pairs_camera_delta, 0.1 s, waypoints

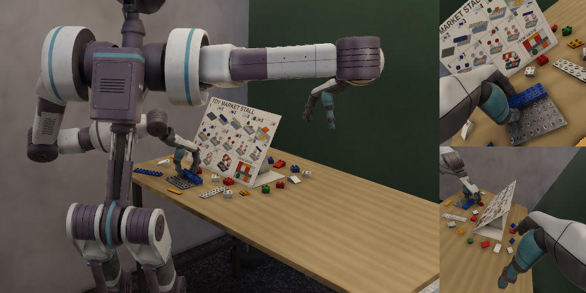R 366 -95 2018, -10 97 24, -50 -25 83, 119, tips 21 -14 152, 30 130 154, 6 130 155. L -131 101 2198, 1 95 32, -79 20 -58, 33, tips 20 -31 153, 30 -84 154, 6 -86 154. Base. Camera 826, 0 -95 -32

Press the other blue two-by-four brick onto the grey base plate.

R: position x=+1 y=+1 z=+0 rotation rx=+0.0 ry=+0.1 rz=+0.0 thumb thumb_x=+0 thumb_y=+0 thumb_z=+0 index index_x=+0 index_y=+0 index_z=+0 | L: position x=+0 y=-16 z=-6 rotation rx=+0.2 ry=+0.5 rz=+0.3 grip=+1 thumb thumb_x=+0 thumb_y=+0 thumb_z=+0 index index_x=+0 index_y=-1 index_z=+0 middle middle_x=+0 middle_y=+0 middle_z=+0 | base forward=+0 left=+0 turn_left=+0.0
